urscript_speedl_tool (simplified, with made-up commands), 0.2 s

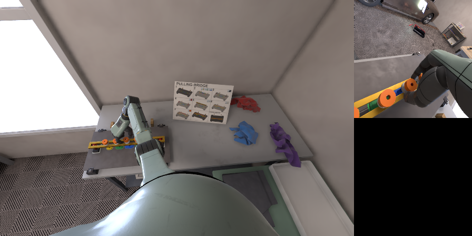R -324 815 453, 0 100 1, -74 0 -68, 22, tips 20 28 148, 20 85 150, 8 52 90, -14 49 80. Base. Head 10 53. Camera 948, 0 80 61, 100 0 0

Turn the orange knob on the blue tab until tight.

speedl(in_tool([-0.002, 0.002, -0.002, -0.03, -0.01, -0.50]), a=5)
rq_move(208)
set_thumb([-0.005, -0.003, 0.000])
set_index([0.000, 0.000, 0.000])
set_middle([0.000, 0.000, 0.000])
set_ring([0.000, 0.000, 0.000])
set_base([0.000, 0.000, 0.00])
set_head([0.00, 0.00])
